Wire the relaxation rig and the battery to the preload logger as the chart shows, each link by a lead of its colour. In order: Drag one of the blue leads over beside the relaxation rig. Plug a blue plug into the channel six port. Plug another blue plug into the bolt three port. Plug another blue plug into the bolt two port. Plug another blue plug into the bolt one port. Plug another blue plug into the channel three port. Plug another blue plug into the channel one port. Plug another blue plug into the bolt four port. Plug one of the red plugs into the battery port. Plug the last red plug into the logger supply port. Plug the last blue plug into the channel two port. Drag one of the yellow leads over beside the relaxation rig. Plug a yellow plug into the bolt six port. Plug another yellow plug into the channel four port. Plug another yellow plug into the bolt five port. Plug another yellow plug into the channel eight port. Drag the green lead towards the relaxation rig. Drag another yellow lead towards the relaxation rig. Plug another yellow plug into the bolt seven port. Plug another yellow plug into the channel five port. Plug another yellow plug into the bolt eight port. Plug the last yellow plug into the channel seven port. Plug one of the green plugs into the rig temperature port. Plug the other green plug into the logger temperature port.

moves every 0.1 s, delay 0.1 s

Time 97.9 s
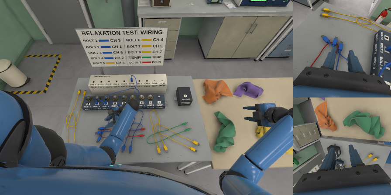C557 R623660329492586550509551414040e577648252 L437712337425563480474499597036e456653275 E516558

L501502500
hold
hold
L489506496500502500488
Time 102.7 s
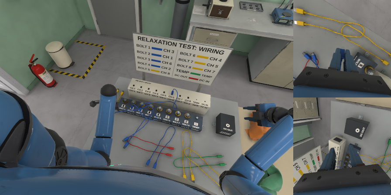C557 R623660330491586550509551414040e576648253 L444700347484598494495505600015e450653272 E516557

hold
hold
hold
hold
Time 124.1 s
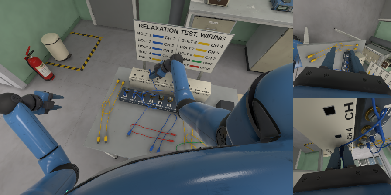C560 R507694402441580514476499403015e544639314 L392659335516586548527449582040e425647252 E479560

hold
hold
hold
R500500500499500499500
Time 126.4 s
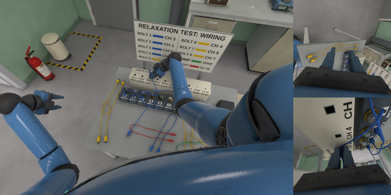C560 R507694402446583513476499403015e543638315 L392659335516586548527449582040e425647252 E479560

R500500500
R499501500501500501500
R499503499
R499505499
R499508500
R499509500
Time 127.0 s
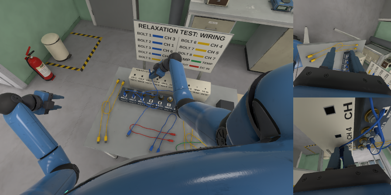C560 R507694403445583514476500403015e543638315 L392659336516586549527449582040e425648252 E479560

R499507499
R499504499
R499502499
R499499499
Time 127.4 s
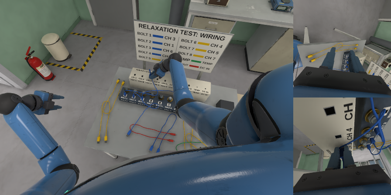C560 R507694403445582514476500403015e543638315 L392659336516586549527449582040e425648252 E479560

R499498499
hold
hold
R499498499500500500513
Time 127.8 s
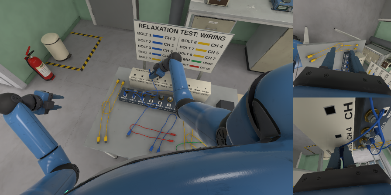C560 R507694402446583513476500403015e543638315 L392659335516586548527449582040e425647252 E479560

hold
R499499500500500501500
hold
hold
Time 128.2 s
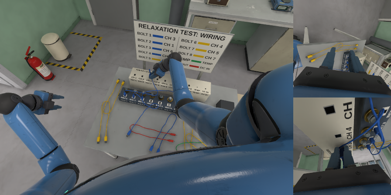C560 R507694402446583513476500403019e543638315 L392659336516586548527449582040e425647252 E479560

hold
R501499499
R505492498
R509484498500500500504
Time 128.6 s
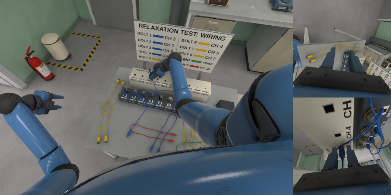C560 R507693402446583513476500403028e543638315 L392659336516586548527449582040e425647252 E479560

R512478497
R514476496
R509485497
R503495499
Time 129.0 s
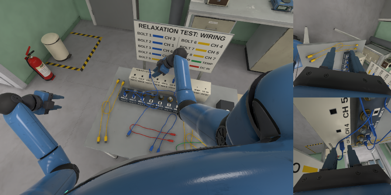C560 R513684401446583514475500403032e545639313 L392659336516586548527449582040e425647252 E479560

hold
hold
hold
hold
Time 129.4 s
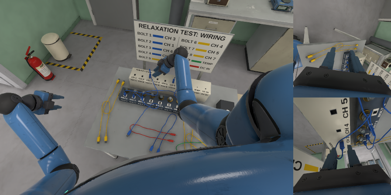C560 R513683401446583513476500403032e545640313 L392659335516586548527449582040e425647252 E479560

R491511502500500500497
R482521504500500500497
R481523504
R485519504
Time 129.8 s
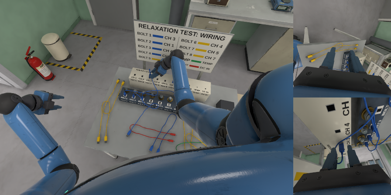C560 R508689402446583513476500403030e544639314 L392659336516586548527449582040e425648252 E479560

R491513502
R497507501
R505503499
R512501497
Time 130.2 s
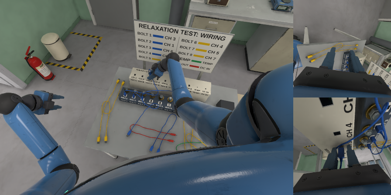C560 R505695403446583513476500403029e542638316 L392659335516586548527449582040e425647252 E479560

R515500496
R516500497
R516501499
R514500502
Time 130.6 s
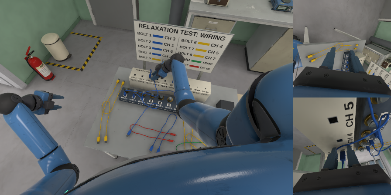C560 R511695402446583514476500403029e544639314 L392659336516586548527449582040e425647252 E479560

R507496502
R501491500500500499500
R496485497
R494481495
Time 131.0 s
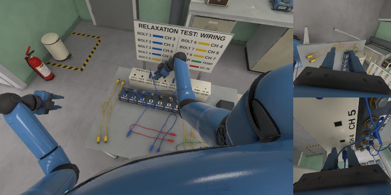C560 R514692402446583514476500403029e545639314 L392659335516586548527449582040e425647252 E479560

R496487496
hold
R500499500
hold
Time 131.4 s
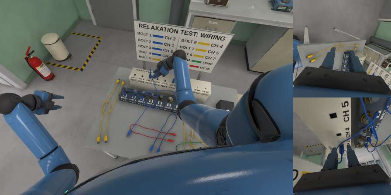C560 R513688401446583514476500403029e545640313 L392659336516586548527449582040e425647252 E479560

hold
hold
R492504502500500500495
R486508505
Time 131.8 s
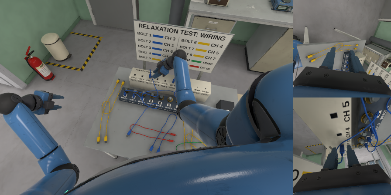C560 R512688401446583514476500403029e545639313 L392659335516586548527449582040e425647252 E479560

R488509505
R493508502
R496504500500500501476
R499501499
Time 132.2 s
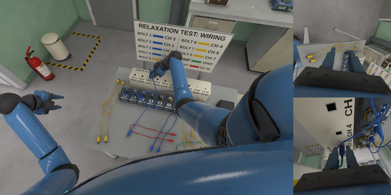C560 R508692403446583513476500403017e543638315 L392659335516586548527449582040e425647252 E479560

hold
hold
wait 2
R501501498500500499500
R501503498
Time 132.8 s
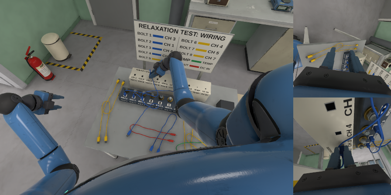C560 R507692403445583513476500403015e543638315 L392659336516586548527449582040e425647252 E479560

R501505498
R501508498
R501510498
R501512498
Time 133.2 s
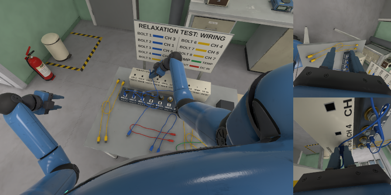C560 R507692403445582514475501403015e543638315 L392659336516586549527449582040e425648253 E479560

R501514498
R501514498
R501511498
R501507499
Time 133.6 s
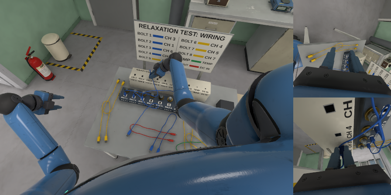C560 R507693404445582515475501403015e543638316 L392659336516586549527449582040e426648253 E479560

R501503499
R501501499
R501500498
hold
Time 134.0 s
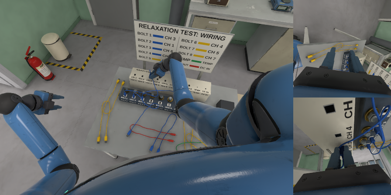C560 R507693403446583514476500403015e543638315 L392659336516586548527449582040e425647252 E479560

hold
hold
R502500499500500500513
hold
R502500500
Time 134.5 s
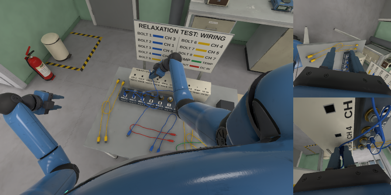C560 R507693402446583514475501403015e543639314 L392659336516586548527449582040e425647252 E479560

hold
hold
hold
hold
hold
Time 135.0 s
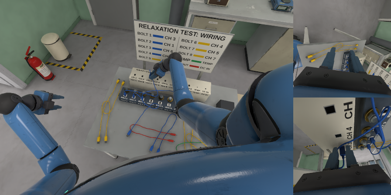C560 R508694403446583514475500403028e543638315 L392659336516586548527449582040e425647252 E479560

hold
hold
hold
hold
R499500500
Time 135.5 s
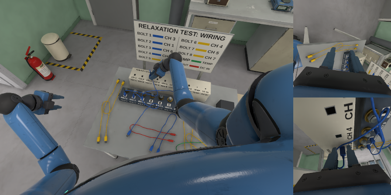C560 R508694403446583514476500403028e543638315 L392659336516586548527449582040e425647252 E479560

hold
hold
R500500499
hold
hold
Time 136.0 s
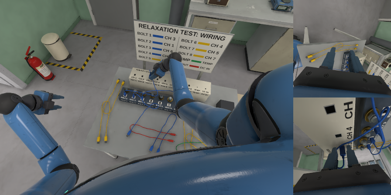C560 R507694402446583514476500403028e543638315 L392659336516586548527449582040e425647252 E479560

R507489499
R513476497
R511462489494503500500
R503453479486507501508
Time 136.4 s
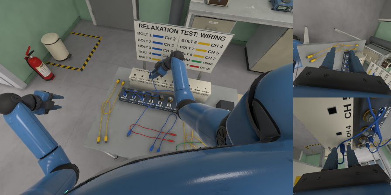C560 R509690402446583514475500403028e544639313 L392659335516586548527449582040e425647252 E479560

R488457469478511502500
R474469461471514502500
R466487456468517501500
R463501454468519500500
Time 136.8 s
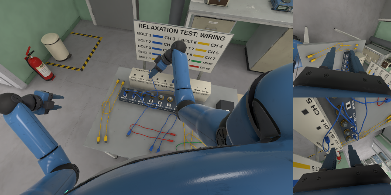C560 R506671389445583497461471413036e542640313 L392659336516586548527449582040e425647252 E479560

R464510452469519499500
R465514451470519498500
R467517449470519495500
R470518449470519492500
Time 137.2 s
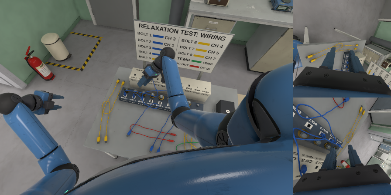C560 R490674368442578476439439449036e538643305 L392659335516586548527449582040e425647252 E479560

R475521448471518489500
R479525448472517486500
R485528451473516483500
R491531454473515481500
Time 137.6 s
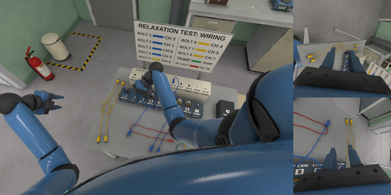C560 R479684346446573458421439497036e536648295 L392659336516586548527449582040e425647252 E479560

R497535461473514480500
R502538468474513480500
R505537478477512482500
R506534486482511485500
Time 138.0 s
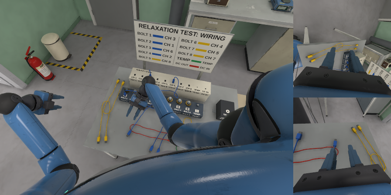C560 R476699328456567440410473535036e534649291 L392659336516586548527449582040e425648252 E479560

R506527492487508488500
R505518495491506491500
R503509497
R501502499499501499500
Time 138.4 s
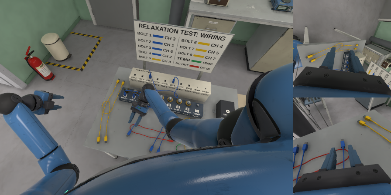C560 R479712323459560431414499550036e532647296 L392659335516586548527449582040e425647252 E479560

hold
hold
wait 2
R501500500
hold
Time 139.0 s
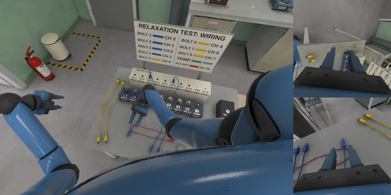C560 R479712323459559431414501551036e532647296 L392659336516586548527449582040e425648252 E479560

R501500500
hold
hold
R493507492500500501490
R486514484499501501500
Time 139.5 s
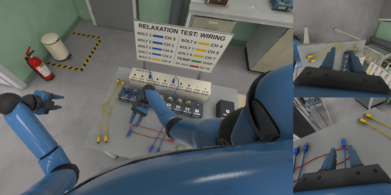C560 R479712323459559431414501551036e532647296 L392659336516586548527449582040e425647252 E479560

R485516481499501501500
R488515483
R492512486
R495509490
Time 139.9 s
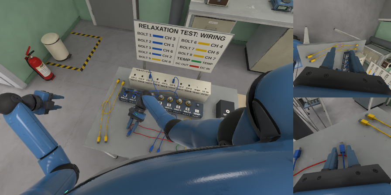C560 R474719316458558430414500552026e531647294 L392659336516586548527449582040e425647252 E479560

R497505495
hold
hold
R500499500500500500474
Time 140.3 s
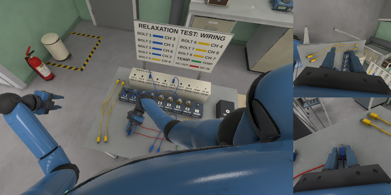C560 R472722313458558430414500552026e530647293 L392659336516586548527449582040e425647252 E479560

hold
hold
R501500500
hold
hold
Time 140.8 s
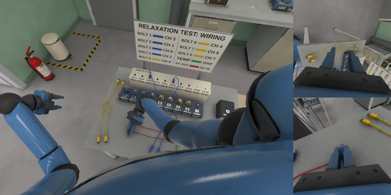C560 R472721313458558430414500552015e530647293 L392659336516586548527449582040e425647252 E479560

hold
hold
R500489500
R499475502501499501500
R498463514509493505500
